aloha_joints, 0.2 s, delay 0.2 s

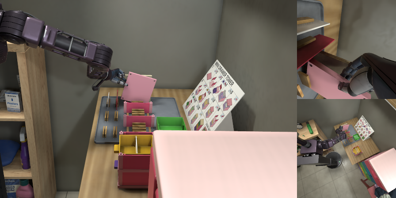R joints 55 53 -91 86 -10 -61 41, 573 -381 906, 30 -82 -48, 94 34 0, 7, tips 13 29 105, 20 48 106, 6 48 105, -8 33 51, -17 33 46. Torso joints 754. Base. Camera -860 -902 1525, 88 24 -42, 29 -96 5
[0.958, 0.920, -1.586, 1.493, -0.175, -1.059, 0.708, 0.08, 0.013, 0.029, 0.105, 0.020, 0.048, 0.106, 0.006, 0.048, 0.105, -0.008, 0.033, 0.051, -0.017, 0.033, 0.046, 0.754, 0.000, 0.000, 0.000]

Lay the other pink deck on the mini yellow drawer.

[1.110, 1.067, -1.532, 1.496, 0.323, -0.778, 0.483, 0.00, 0.015, 0.048, 0.098, 0.018, 0.036, 0.102, 0.005, 0.041, 0.102, -0.008, 0.033, 0.049, -0.017, 0.033, 0.044, 0.754, 0.000, 0.000, 0.000]
